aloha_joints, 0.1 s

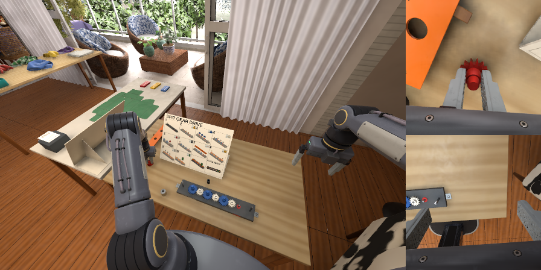R joints -5 22 1 87 -21 74 12, 481 -238 1122, 0 0 -100, 0 -100 0, 110. L joints 29 56 -23 72 5 41 -20, 455 534 806, 0 0 -100, 40 -92 0, 19. Torso joints 581. Base. Camera 50 29 1598, 66 25 -71, 35 -94 0
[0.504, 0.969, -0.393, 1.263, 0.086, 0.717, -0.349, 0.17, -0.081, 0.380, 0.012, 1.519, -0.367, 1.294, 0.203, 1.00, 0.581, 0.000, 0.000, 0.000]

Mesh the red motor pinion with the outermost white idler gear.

[0.497, 0.950, -0.398, 1.275, 0.085, 0.727, -0.341, 0.00, -0.081, 0.380, 0.012, 1.520, -0.367, 1.294, 0.203, 1.00, 0.582, 0.000, 0.000, 0.000]
